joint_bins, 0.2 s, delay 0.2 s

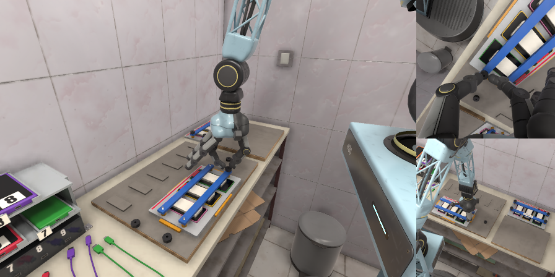R joints 30 30 10 137 -21 14 -27, 463 -151 79, 0 0 -100, 89 45 0, 10, tips 0 -18 176, 30 125 157, 0 16 178, -30 120 161. Torso joints 480. Camera 309 418 447, 33 -84 -43, -93 -37 1

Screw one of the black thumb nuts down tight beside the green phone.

149 132 150 128 100 135 69 16 128 128 128 128 128 128 128 128 128 128 127 129 128
